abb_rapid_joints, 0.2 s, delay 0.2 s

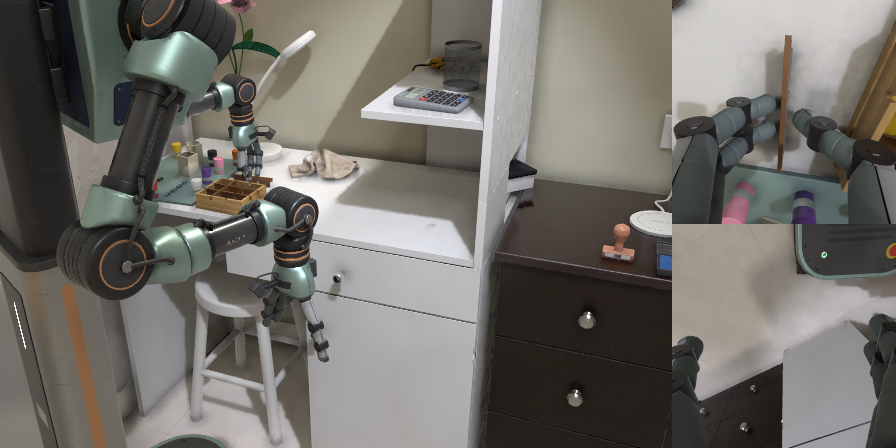R joints -40 9 128 7 -88 -85, 204 -260 762, 0 0 -100, 0 100 0, 126, tips 0 -75 146, 12 74 147, -12 74 147. L joints 20 18 73 15 -88 28, 546 388 786, 11 5 -99, -83 -54 -12, 13, tips 0 16 145, 12 -15 147, -12 -14 147. Torso joints 749. Base. Camera -393 -1102 1462, 57 70 -43, 77 -64 -2
T_ROB_R: MoveAbsJ [-39.9,8.7,128.4,6.6,-88.2,-84.6], vmax, fine, tool0;
T_ROB_R: g_MoveTo 126.1;
T_ROB_R: Set_thumb [0.0,-74.9,145.6];
T_ROB_R: Set_index [11.5,73.6,146.7];
T_ROB_R: Set_middle [-11.5,73.6,146.7];
T_ROB_L: MoveAbsJ [20.2,18.5,73.3,15.3,-87.6,27.7], vmax, fine, tool0;
T_ROB_L: g_MoveTo 12.8;
T_ROB_L: Set_thumb [0.0,15.6,145.2];
T_ROB_L: Set_index [11.5,-14.5,146.8];
T_ROB_L: Set_middle [-11.5,-14.1,147.0];
Set_torso [749.4];
Set_base [0.0,0.0,0.0];

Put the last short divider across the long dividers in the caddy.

T_ROB_R: MoveAbsJ [-40.0,8.7,128.5,6.7,-88.2,-84.6], vmax, fine, tool0;
T_ROB_L: MoveAbsJ [21.0,17.5,72.8,13.1,-88.5,27.7], vmax, fine, tool0;
T_ROB_L: g_MoveTo 12.9;
T_ROB_L: Set_thumb [0.0,15.6,145.4];
T_ROB_L: Set_index [11.5,-14.8,146.7];
T_ROB_L: Set_middle [-11.5,-13.9,147.0];
Set_base [-0.1,0.2,0.0];
